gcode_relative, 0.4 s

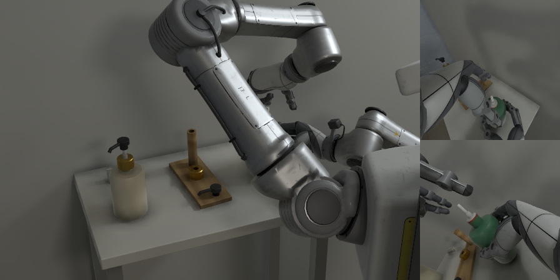R 512 295 78, -5 96 -26, 100 5 0, 71, tips 11 7 134, 26 93 135, 7 94 135, -11 95 131. L 512 297 194, 44 -3 -90, -12 -99 -2, 103, tips 9 9 133, 25 -110 136, 7 -111 135, -11 -43 71. Camera -927 378 952, 86 3 -51, 2 -100 -3

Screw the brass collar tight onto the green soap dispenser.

T1 G91 G1 X0.0 Y0.0 Z0.0 A0.0 B0.0 C0.0 S55.8
T2 G91 G1 X-11.0 Y43.1 Z2.2 A0.5 B7.2 C-2.3 S74.0
T2 M100 (thumb) 2.3 -12.9 0.3
T2 M100 (index) -0.5 8.6 0.6
T2 M100 (middle) 0.0 14.3 0.0
